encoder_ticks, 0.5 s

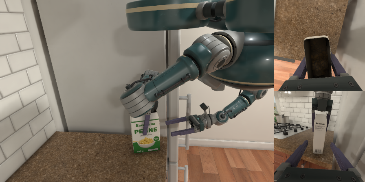R joints 7 14 -81 82 -123 -22 -44, 208 160 92, 48 88 -9, 88 -48 0, 80. L joints 29 61 -50 127 50 -97 -64, 265 268 113, 9 17 -98, 88 -47 0, 55. Torso joints 741. Camera -292 653 555, 78 -51 -37, -57 -82 -7
2127,2206,1128,2977,647,1797,1552,80,2377,2742,1479,3493,2613,946,1323,55,741

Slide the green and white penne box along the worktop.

2127,2206,1128,2977,647,1797,1552,80,2378,2741,1478,3492,2613,944,1321,68,741
